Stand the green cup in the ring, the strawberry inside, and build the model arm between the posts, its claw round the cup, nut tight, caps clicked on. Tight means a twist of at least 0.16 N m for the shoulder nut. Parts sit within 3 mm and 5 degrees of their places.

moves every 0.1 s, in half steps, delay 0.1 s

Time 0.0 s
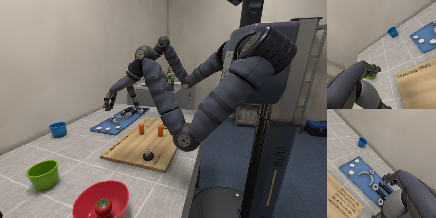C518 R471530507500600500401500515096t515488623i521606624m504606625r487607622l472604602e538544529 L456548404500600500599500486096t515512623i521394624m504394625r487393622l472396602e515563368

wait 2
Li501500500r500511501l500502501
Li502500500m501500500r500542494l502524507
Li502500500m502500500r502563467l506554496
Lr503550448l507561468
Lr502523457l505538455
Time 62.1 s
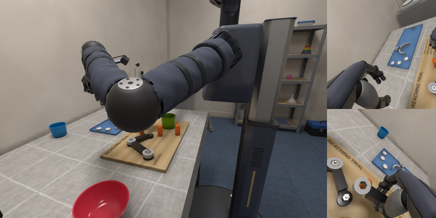C518 R475582464500600501403500525019t515529624i524563625m506564625r490543556l478541551e520524537 L431541410493599512550514414035t515479625i524428626m506428626r490460566l479461560e484519317

R502500492498500500500e495500495
hold
hold
R506514499
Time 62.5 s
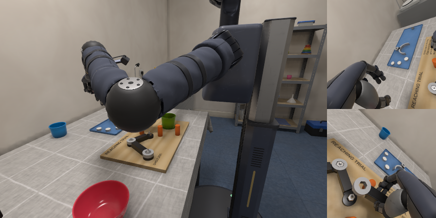C518 R475582462500600500403500525019t515529624i524563625m506564625r490543556l478541551e518525534 L431541410493599512550514414035t515479625i524428626m506428626r490460566l479461560e484519317

R513530499500500502500
R517546498
R517552498500502502500
R513546499
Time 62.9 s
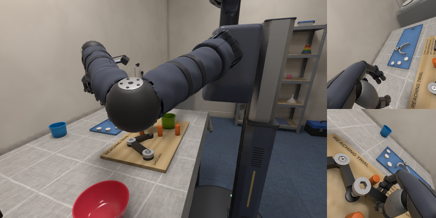C518 R478589461500600500403500525019t515529624i524563625m506564625r490543556l478541551e520528534 L431541410493599512550514414035t515479625i524428626m506428626r490460566l479461560e484519317

R504534499
R500524500
R500520500e500504498
R500516500
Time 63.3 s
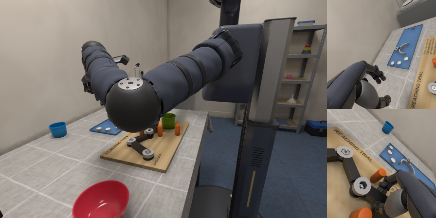C518 R479596461499600500403499525019t515529624i524563625m506564625r490543556l478541551e521533533 L431541410493599512550514414035t515479625i524428626m506428626r490460566l479461560e484519317

R500514500
R500510500
hold
hold
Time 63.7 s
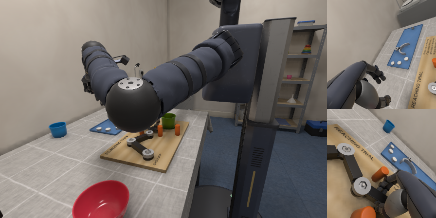C518 R479599461499600500403499525019t515529624i524563625m506564625r490543556l478541551e521534533 L431541410493599512550514414035t515479625i524428626m506428626r490460566l479461560e484519317

hold
R502500500
R502502498
R502504498
hold
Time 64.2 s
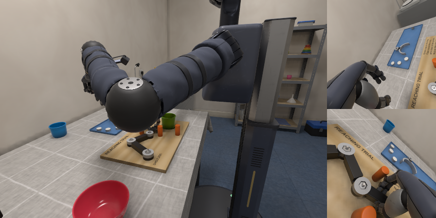C518 R479599461499600500403499525019t515529624i524563625m506564625r490543556l478541551e522535532 L431541410493599512550514414035t515479625i524428626m506428626r490460566l479461560e484519317

hold
hold
Rt501506499i499497499m500497499
Rt500499500i500499500m500499500
Rt500499500i500502500m500502500
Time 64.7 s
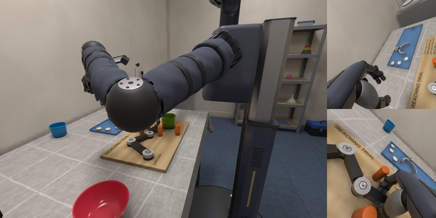C518 R479600461499600500403499525020t515528624i523564625m506564625r490543556l478541551e522535532 L431541410493599512550514414035t515479625i524428626m506428626r490460566l479461560e484519317

Rt500498500i500503500m500503500
Rt500497500i500504500m500504500
Rt500493500i500508500m500508500r500499502l500499501
Rt500485500i500515500m500516500r500497503l501497503
Rt500486500i500514500m500514500r500498506l501498505
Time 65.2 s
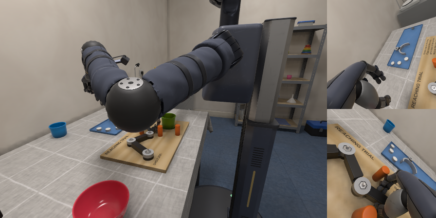C518 R479600461499600500403499525030t515524624i524569625m506569625r490543556l478541551e522535532 L431541410493599512550514414035t515479625i524428626m506428626r490460566l479461560e484519317

Rm500509500r500499504
Ri500504500
Ri500503500m500501500r500500502l500501503
Rl500500504
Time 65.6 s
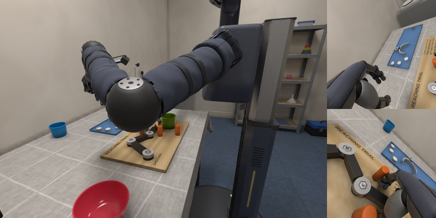C518 R479600461499600500403499525057t515511624i523582625m506583625r490541561l479539556e522535532 L431541410493599512550514414035t515479625i524428626m506428626r490460566l479461560e484519317

R500490500r500500502l500500502
R500470500i501502500r500500502l500500501
R498448510500504500500i501500500r500500502l501500501
R492430527500510500500r500500502e497460522
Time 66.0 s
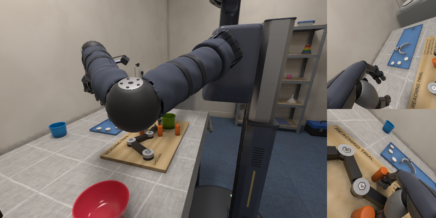C518 R479597461499600499403499525059t515510624i524584625m506583625r490541564l478539559e521534533 L431541410493599512550514414035t515479625i524428626m506428626r490460566l479461560e484519317

R486438554500518500500i500499500e509458533
R478470583500528498500e527470543
R471498602500536498500e538482543
R468506608500538500500e541490538
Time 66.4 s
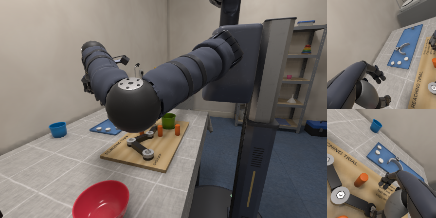C518 R476586472499600500408499538058t515510624i524583625m506583625r490540565l479539560e524526540 L431541410493599512550514414035t515479625i524428626m506428626r490460566l479461560e484519317

R470506606500538500500e538490533
R470506606500536500500e533486528
R468508606500536500500
R468508606500538500500
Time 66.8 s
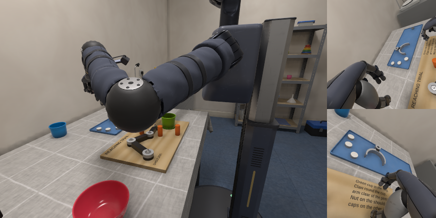C518 R470587495499600499422500563058t515510624i524583625m506583625r490540566l479539560e532524547 L431541410493599512550514414035t515479625i524428626m506428626r490460566l479461560e484519317

R470508606502538500500
R470506606502538500500
R471506604500536500500e507490508
R470506606500536500500e501490504
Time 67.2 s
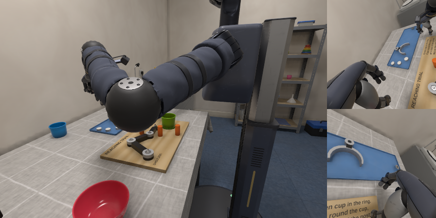C518 R463589519499600500443500582058t515510624i524583625m506583625r490541566l479539560e537523550 L431541410493599512550514414035t515479625i524428626m506428626r490460566l479461560e484519317

R468506606502538500500e494494499
R470506606502538500500
R468506606500536500500
R470508606500536500500
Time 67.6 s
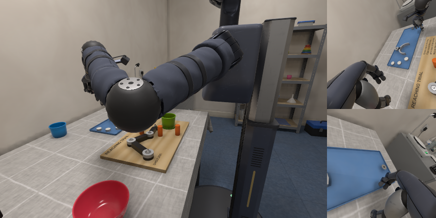C518 R456590542500600500468500595058t515510624i524583625m506583625r490541566l479539560e536521550 L431541410493599512550514414035t515479625i524428626m506428626r490460566l479461560e484519317

R469506602502536500500
R473506596502534500500
R476504581502528500500
R483502558502520500500e469498475
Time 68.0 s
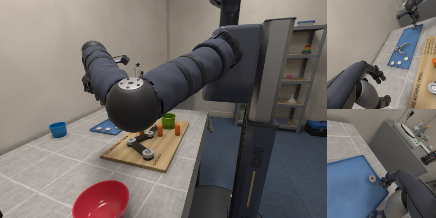C518 R450592564500600500494501600058t515510624i524583625m506583625r490541566l479539560e530523546 L431541410493599512550514414035t515479625i524428626m506428626r490460566l479461560e484519317

R489500530502512500500e477494483
R495500511
hold
hold
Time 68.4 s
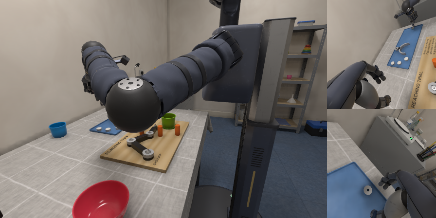C518 R448592573500600500505500600058t515510624i524583625m506583625r490541566l479539560e525522542 L431541410493599512550514414035t515479625i524428626m506428626r490460566l479461560e484519317

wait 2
B500500501
B500500510
B501500525
R499498496 L501500496500498500500 B501500542
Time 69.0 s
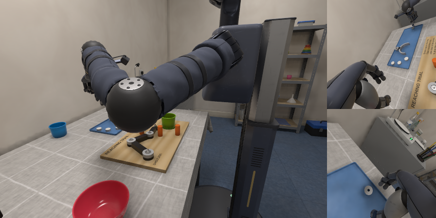C518 R446592572500600500504500600058t515510624i524583625m506583625r490541566l479539560e524522542 L431541409493599512550514415035t515479625i524428626m506428626r490460566l479461560e485519316

R497498493 B501500555
R497498495 L499500494 B501500564
R498498498 B502500568
B502500566
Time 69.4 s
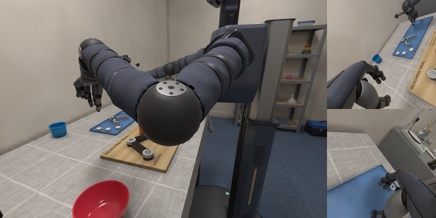C518 R424592550500600500488500599058t515510624i524583625m506583625r490541566l479539560e505522532 L435541387491599511564514424035t515479625i524428626m506428626r490460566l479461560e502519304

B501500559
B501500547
B501500532
R501500504 L501500504 B500500515
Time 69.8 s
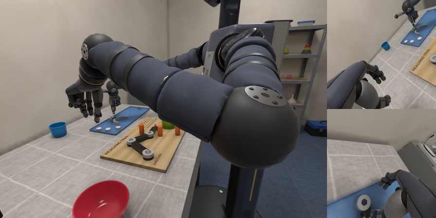C518 R403592521500600500471500596058t515510624i524583625m506583625r490541566l479539560e486522518 L443541362489599509576514437035t515479625i524428626m506428626r490460566l479461560e524519293

R503502507 L499500506
hold
hold
hold
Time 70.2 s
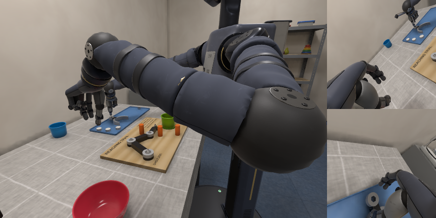C518 R401592517500600500468500595058t515510624i524583625m506583625r490541566l479539560e484522517 L444541359489599509578514439035t515479625i524428626m506428626r490460566l479461560e527519292

hold
R500512500t500505500i500495500m500495500
R500526502
R499540504t500505500i500495500m500495500
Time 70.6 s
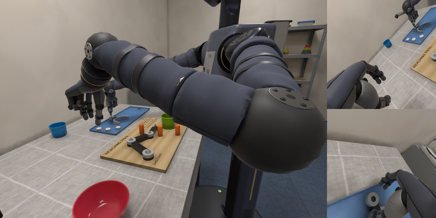C518 R401593517500600500468500595056t515511624i524582625m506582625r490541566l479539560e484523516 L444541359489599509578514439035t515479625i524428626m506428626r490460566l479461560e527519292

R500544502t500504500i500495500m500495500
R500536500t500504500i500495500m500495500
R500524500t500504500i500495500m500495500
Rt500504500i500495500m500495500
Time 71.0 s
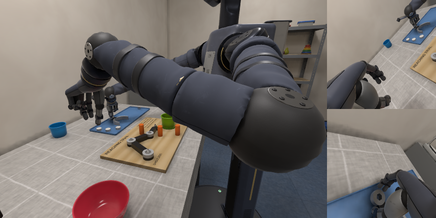C518 R401602518500600500468500595043t515517624i524575625m506575625r490541566l479539560e484527513 L444541359489599509578514438035t515479625i524428626m506428626r490460566l479461560e527519292

Rt500504500i500495500m500495500
R500500500t500504500i500495500m500495500
Rt500504500i500495500m500498500
Rt500499500i500494500m500500499
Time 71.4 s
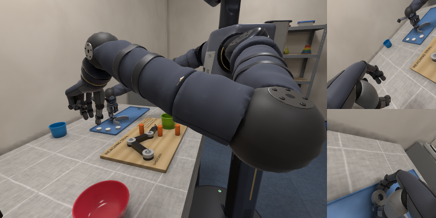C518 R401603518500600500468500595034t515520624i524569626m506570626r490541566l479539560e484528512 L444541360489599509578514438035t515479625i524428626m506428626r490460566l479461560e527519292

Rt501507499i499497499m500496499l500500499
Rt501515497i499495498m500493498r500500497l500500497
Rt501514498i499497499m500495499
Rt501514497i499495498m500494498r500500497l501500497
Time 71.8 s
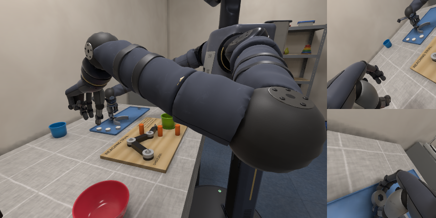C518 R401603518500600500468500595032t515521624i524568625m506568625r490540565l479539559e484528512 L444541359489599509578514438035t515479625i524428626m506428626r490460566l479461560e527519292

Rt501514497i499494499r500500497l501501497
R500496500t501514497m500493498
R500480500t501515497i499493499r500500497l500500498
R504462499500498500500i499492498r500500497l500500498
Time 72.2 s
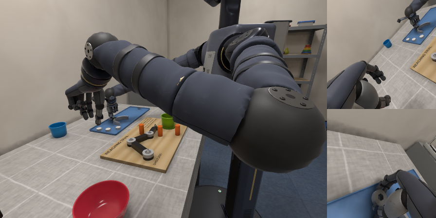C518 R401603518500600500468500595031t515522624i524568626m506569625r490540561l479540555e484528512 L444541359489599509578514438035t515479625i524428626m506428626r490460566l479461560e527519292

R528450484500492500500m500492497l500500498
R556446469498484500500t501516496m500491497r500501498l500501498e536470578
R579456458498478500500t501518495i498491497m500490496e545472582
R591466450500476500500t502520495r499501499l500501499e548478572
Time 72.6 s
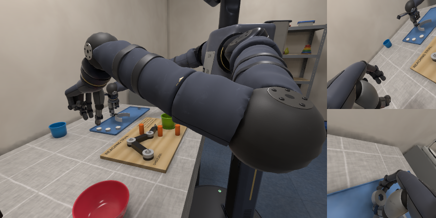C518 R407593514500600500462500593031t515522624i524567625m506569625r490541558l479540553e488523523 L444541359489599509578514438035t515479625i524428626m506428626r490460566l479461560e527519292

R596472447500474498500r499501499l500501499
R594472447498474498500
R591476448498476498500r500501499
R585478451498476498500
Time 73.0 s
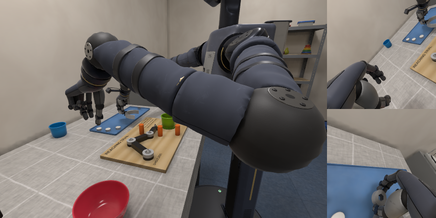C518 R426586503499600500446499584031t515522624i524567625m507568625r490542557l478542551e498519536 L444541359489599509578514438035t515479625i524428626m506428626r490460566l479461560e527519292

R565482463500482498500e520490521
R544490477500488498500e512490513
R521496488
hold
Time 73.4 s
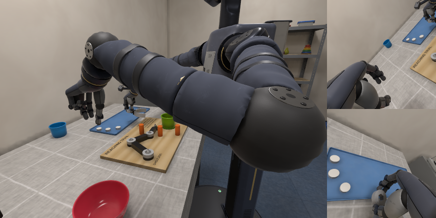C518 R441582495499600501435499576031t515522624i524567625m507568625r490542556l478542551e503518541 L444540359489599509578514438035t515479625i524428626m506428626r490460566l479461560e527519292

hold
hold
R500498498
R500488498e500488500 L500490500e500490500
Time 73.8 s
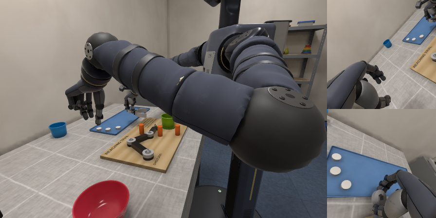C518 R441582495500600500434500575031t515522624i524567625m507568625r490542556l478542551e503518541 L444541360489599509578514438035t515479625i524428626m506428626r490460566l479461560e527519292

R500472500e500472500 L500472500e500474500
R500458500e502458502 L500458500e500460500
R502450500e502454502 L502450500e498454500
R502448500e502454502 L502448500e498456500
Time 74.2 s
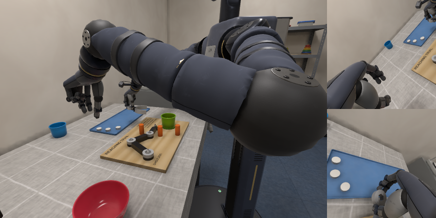C518 R441576495500600500434500575031t515522624i524567625m507568625r490542556l478542551e503512541 L444534359489599509578514438035t515479625i524428626m506428626r490460566l479461560e527514292

R500456500e500458500 L500456500e500458500
R498468500e500462498 L500470500e502460498
Re500478500 L500488500
hold
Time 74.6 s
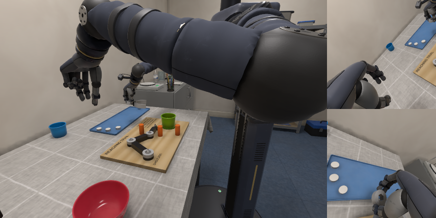C518 R441567495500600500434500575031t515522624i524567625m507568625r490542556l478542551e503503541 L444525359489599509578514438035t515479625i524428626m506428626r490460566l479461560e527504292

hold
hold
hold
R514500493500496500500
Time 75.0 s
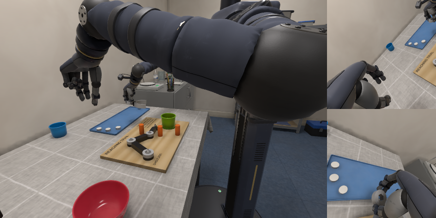C518 R441567495500600500434500575031t515522624i524567625m507568625r490542556l478542551e503502541 L444526360489599509578514438035t515479625i524428626m506428626r490460566l479461560e527504292

R530504484500492500500
R551512474500486500500
R567516464500482500500
R577518456500478500500t501520495i499492498m499490496r500501500
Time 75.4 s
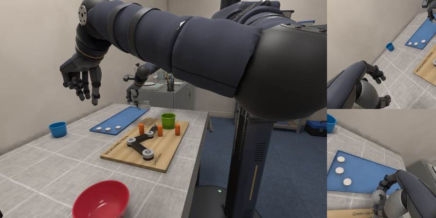C518 R449569490500600500429500570031t515522624i524567625m507568625r490542556l478542551e504503542 L444526360489599509578514438035t515479625i524428626m506428626r490460566l479461560e527504292

R582520453500476498500e508514502
R584520453498476498500e505514497
R582520453498478500500e503520495
R579520456500478500500e500526490
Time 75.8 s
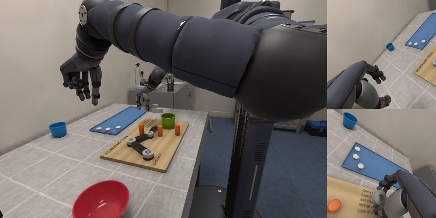C518 R467573480500600500418500557031t515522624i524567625m506568625r490543556l478542551e507507543 L444526359489599509578514438035t515479625i524428626m506428626r490460566l479461560e527504292

R572518461500480498500e498526489
R554512469500486498500e496522489
R535508479500490500500e498516491
R518504492
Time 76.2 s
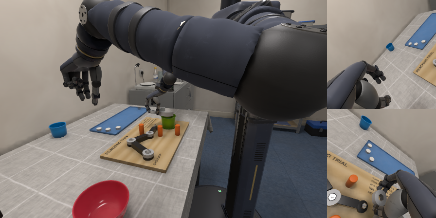C518 R481577473500600500411500546031t515522624i524567625m506568625r490543556l478542551e506512540 L444525360489599509578514438035t515479625i524428626m506428626r490460566l479461560e527504292

R505502497
R500500500
hold
R498500500500500498500
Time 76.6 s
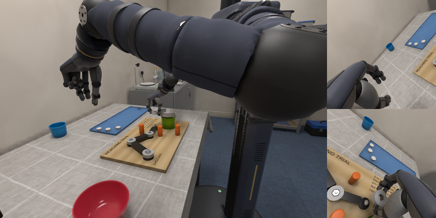C518 R482577472500600500410500544031t515522624i524567625m506568625r490543556l478542551e506513540 L444526360489599509578514438035t515479625i524428626m506428626r490460566l479461560e527504292

R485504493503500497500
R470514485507502495500
R469532485509502496500
R478546489509502496500
